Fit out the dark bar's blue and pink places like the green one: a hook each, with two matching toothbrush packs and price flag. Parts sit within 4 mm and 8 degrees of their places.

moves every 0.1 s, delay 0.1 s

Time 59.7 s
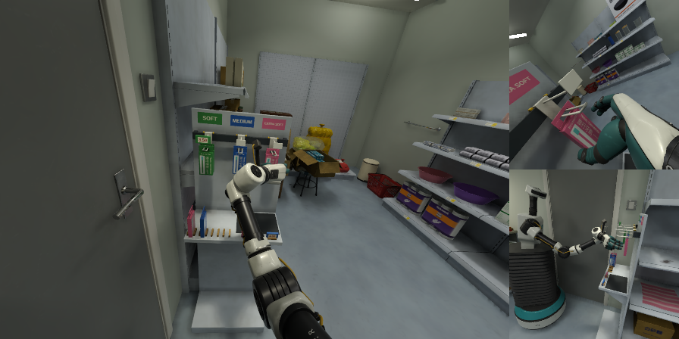C524 R526573419495527596600499506074t515502625i524591626m506591625r490540565l479539559e525608312 E465516

R490515459500490500500r500500501
R484521472500485500500
R480523485500482500500
R480523494500481500500
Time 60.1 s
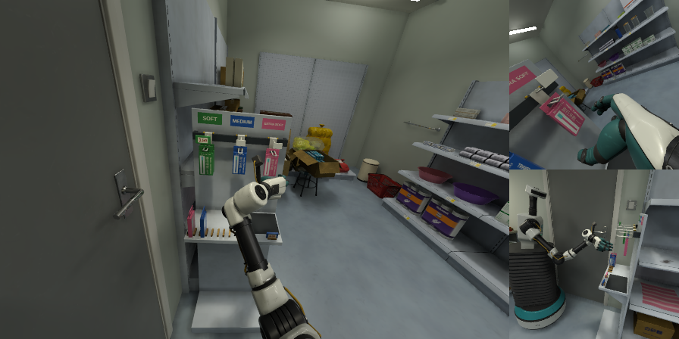C524 R520581407477527593597500524076t515501625i524592626m506593625r490540566l479539559e531621301 E465516

R479522497500480500500
R479523497500480499500
R479522497500480499500
R479522498500480500500
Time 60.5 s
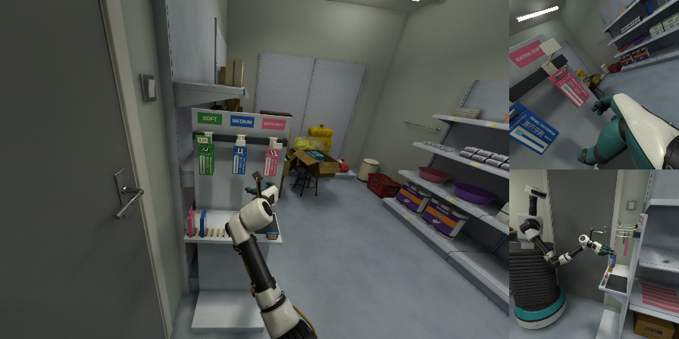C524 R511591406452528583587499550076t515501625i524592626m506593625r490540566l479539559e538627295 E465516

R478522499500480500500
R479522499500481500500
R479522498499481500500
R479522499499480500500
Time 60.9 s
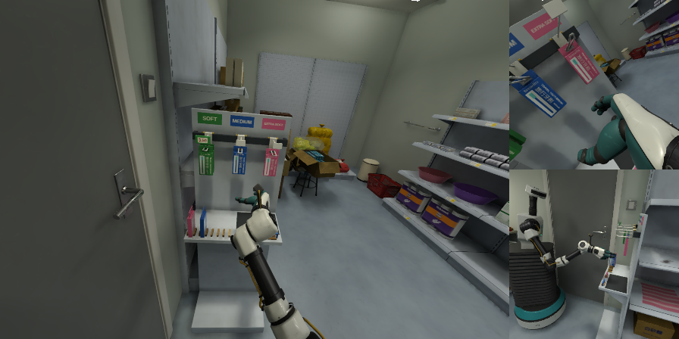C524 R500602405429528564567500574076t515501625i524592626m506593625r490540566l479539559e544630292 E465516

R478523499500480500500
R478522499500480500500
R478523499500480499500
R478522500500480499500
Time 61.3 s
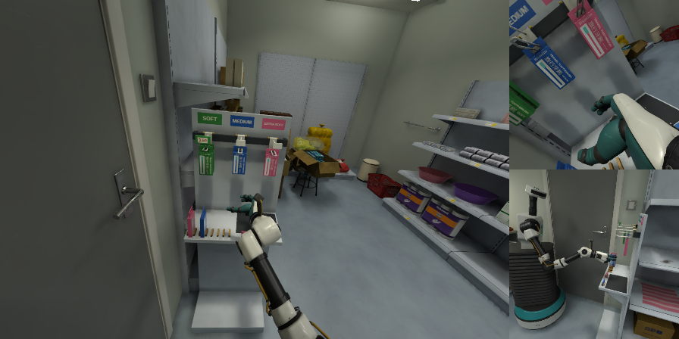C524 R491611404415529544546499589076t515501625i524592626m506593625r490540566l479539559e548630292 E465516

R478523500500481499500
R478523500500480500500
R478522500499480500500
R478520500500481499500
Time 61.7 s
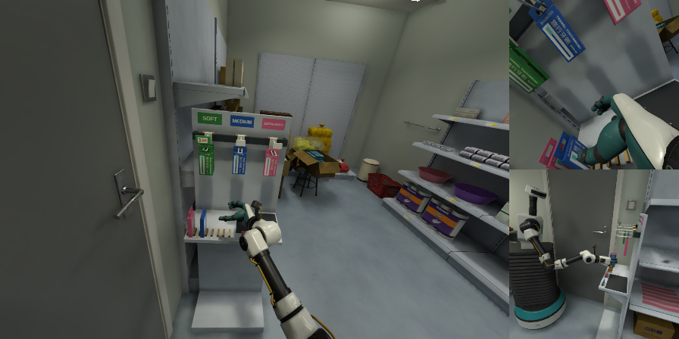C524 R481621404406528519520500598076t515501625i524592626m506593625r490540566l479539559e548627295 E465516

R478521500500482499500
R481517500500484499500
R485512499500487499500
R491506499500492499500
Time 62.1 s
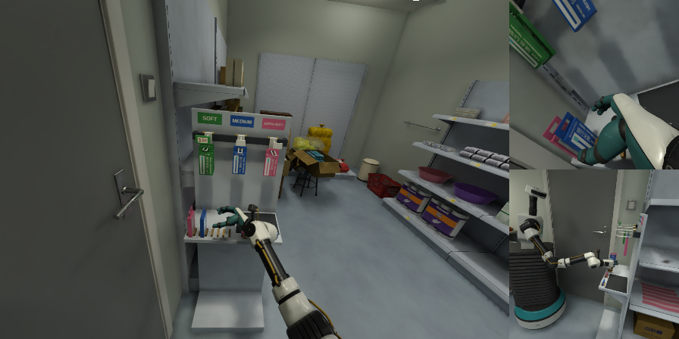C524 R474629403404529498498500600076t515501625i524592626m506593625r490540566l479539559e545622302 E465516

R496502499500496500500
hold
hold
hold
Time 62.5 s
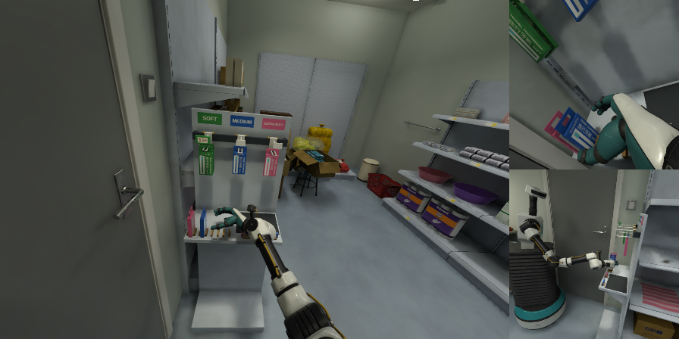C524 R473630403404529495494500600076t515501625i524592626m506593625r490540566l479539559e544620303 E465516

R490501497
R481503497500500499500
R477504497
R480503497t500503500i500497500m500496500
R483504497t500504500i499499500m500498500
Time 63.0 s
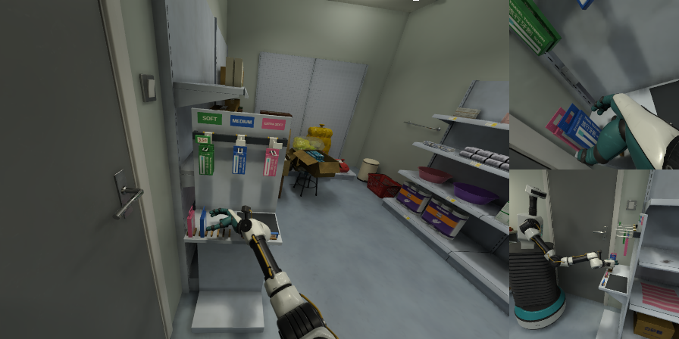C524 R466632403405530495494500600076t515501625i524592626m506593625r490540566l479539559e538621303 E465516

R485503498t500503500i500497500m500497500
R490500498t500504500i500498500m500498500
R496498499500501500500t499500500m500499500
Rt500505500m500497500
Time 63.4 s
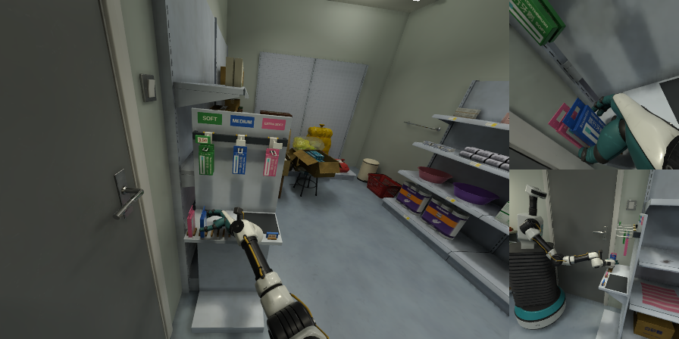C524 R461634402405530495494500600068t515506625i524589626m506589625r490540566l479539559e534620303 E465516

Ri500496500m500495500
Rt500504500
Rt500504500i500496500m500495500
Rt500504500i500496500m500495500
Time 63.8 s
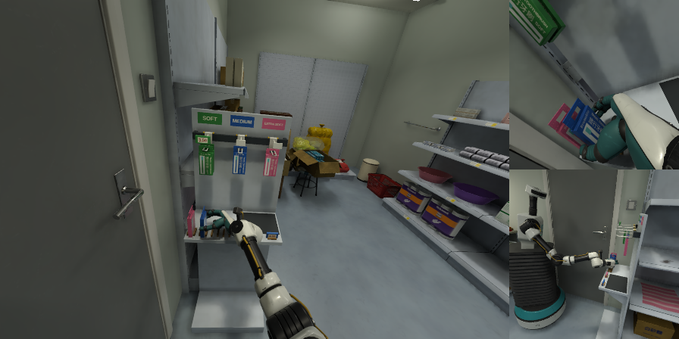C524 R461634402405530495495500600060t515510625i524585626m506584625r490540566l479539559e534620303 E465516

R500498498i500496500m500495500
Rt500504500i500495500m500495500
Rt500499500i500495500m501500500
Ri500495500
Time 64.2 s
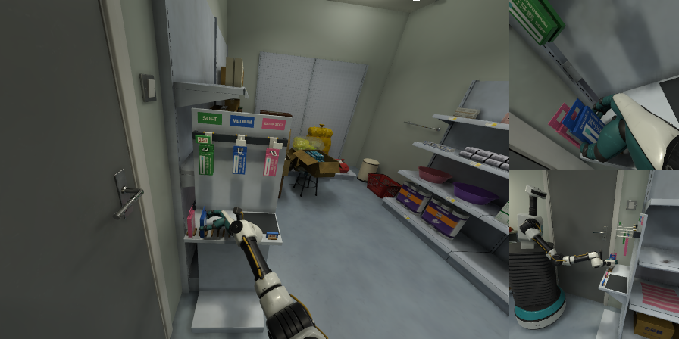C524 R461634402405530495495500600053t515512625i524580626m506580625r490540566l479539559e534620303 E465516

Rt500502500i500499500m500498500
Rt500510499i499498499m500495499r500501499l500501499
Rt501516498i499495499m499493498r500500497l501500497
Rt501516498i499494499m500493498
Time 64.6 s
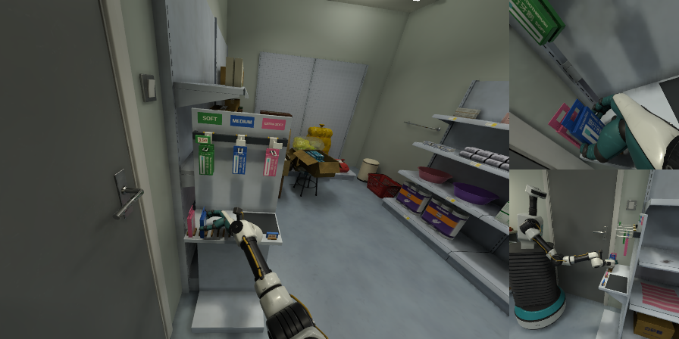C524 R461634402405530495495500600051t515513624i524579625m506579625r490540565l479539559e534620303 E465516

Ri500492499m500492498r500500497l501500497
Rt500515498m500492499r500500497l501500497
hold
Rr500500497l500500498
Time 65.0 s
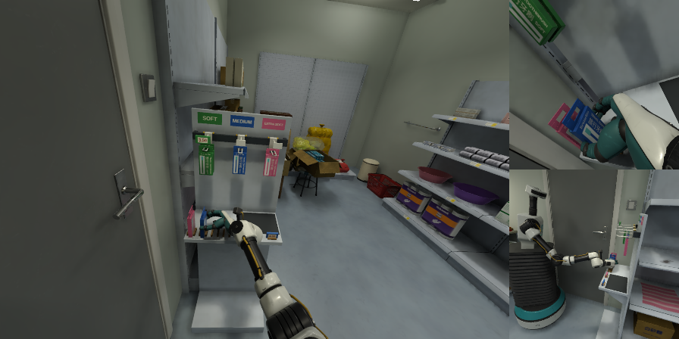C524 R461634402405530495495500600050t515514624i524579625m506579625r490540561l480539555e534620303 E465516

hold
Rr500501497l500501498
R500491498
R500480498
R503470498500504500500t501515498r499501499l500501499
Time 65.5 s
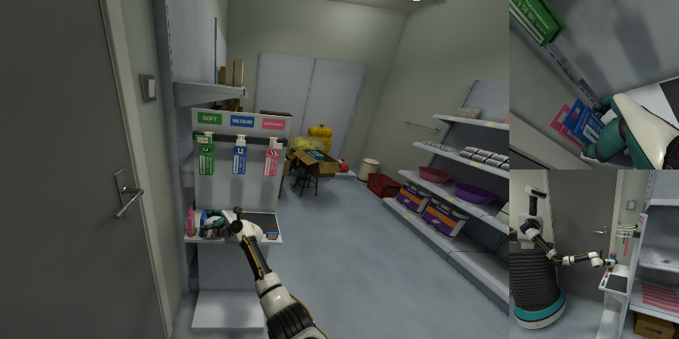C524 R461631402405530495495500600050t515514624i524579625m506579625r490541558l479540552e534621303 E465516

R508465497500510500500
R511466495500515500500
R513469495500518500500r500501499l500501499
R514472495500519500500
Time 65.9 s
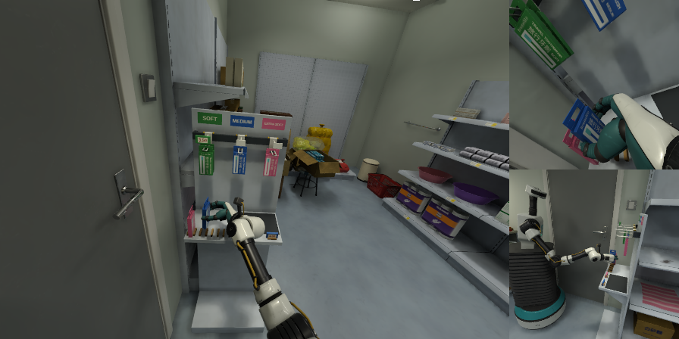C524 R465618402406530513514501599050t515514624i524579625m506579625r490541557l478541551e534625297 E465516

R514472495500519500500
R514473495501520500500
R514472496501520500500
R514473495500520500500
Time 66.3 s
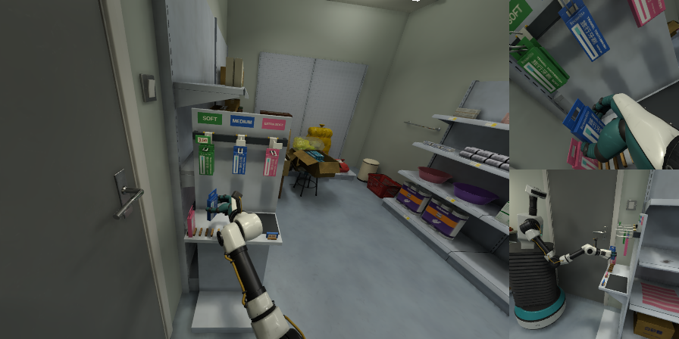C524 R472608402413530539540500591050t515514624i524579625m506579625r490542556l478542551e530629292 E465516

R514473496500520500500
R513473496501520500500
R513473496501520500500
R513472496500520500500
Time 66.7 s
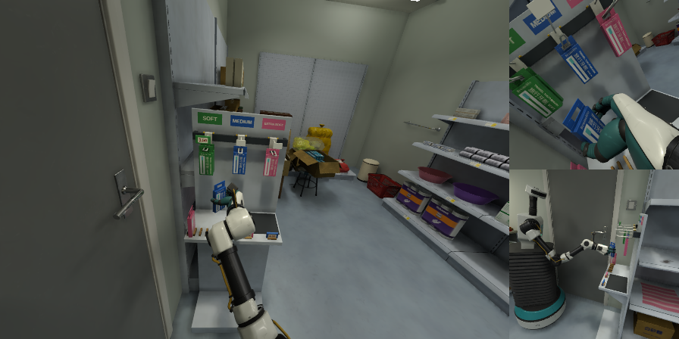C524 R478597401427530561564500577050t515514624i524579625m506579625r490542556l478542551e522628290 E465516

R513472496500520500500
R512473497500519500500
R512474497500519500500
R513473497500520500500
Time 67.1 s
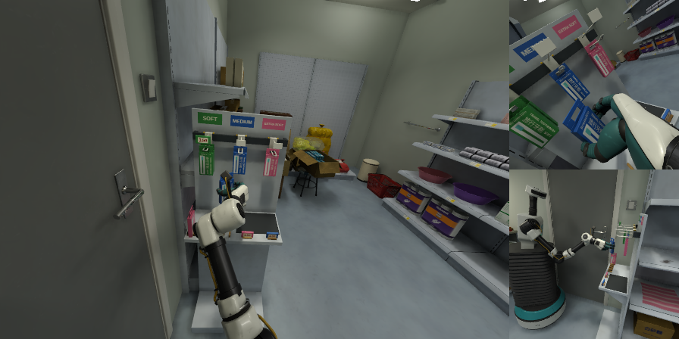C524 R485587401446530579583500556050t515514624i524579625m506579625r490542556l478542551e514624292 E465516

R512472496500520500500
R512473498500520500500
R511474500500520500500
R509475504501519500500
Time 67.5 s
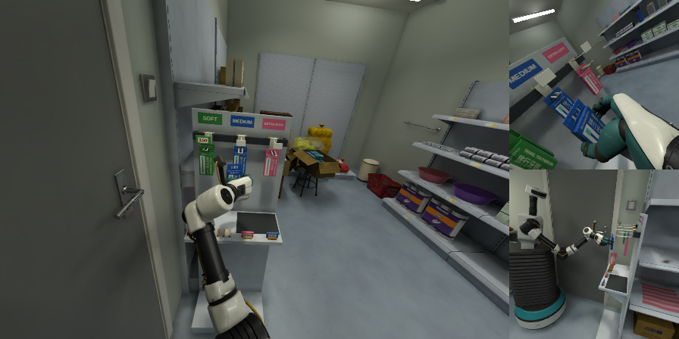C524 R491577401471530591595500531050t515514624i524579625m506579625r490542556l478542551e506616296 E465516

R505478509501518500500t502515498r500501499
R502482512500516500500
R500487513500512499500
R500491509500508499500
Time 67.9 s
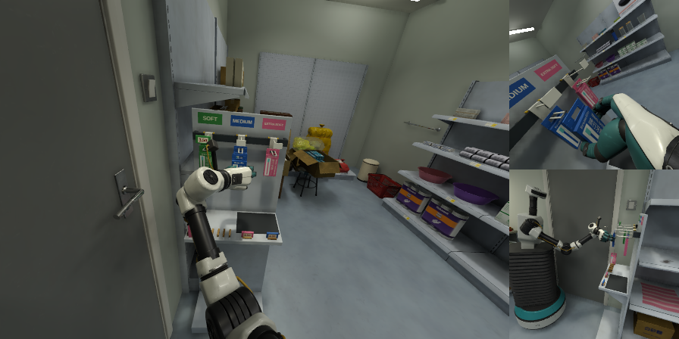C524 R493570407493530595600499507050t516514624i524579625m506579625r490543556l478542551e501605303 E465516

R500495504
hold
hold
R499499504499500500500
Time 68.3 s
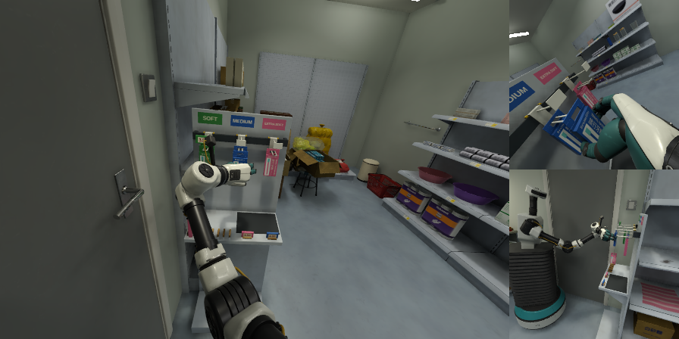C524 R493569408495530595600500505050t516514624i524579625m506579625r490543556l478542551e500602304 E465516

R498500509
R499499511499500500500
R499500510
R499500508
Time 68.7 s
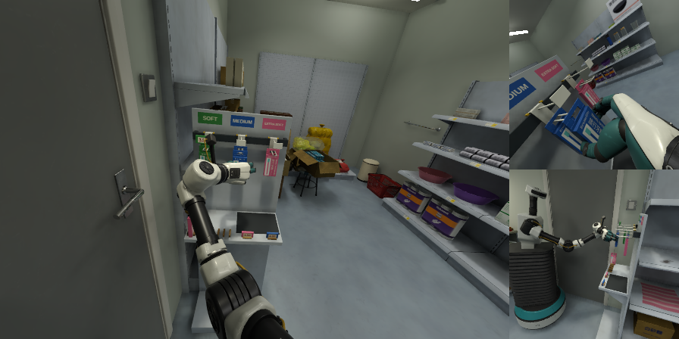C524 R493570412495531595600500505050t516514624i524579625m506579625r490543556l478542551e501599307 E465516

R499501508
R499500510
R499500513
R499500516
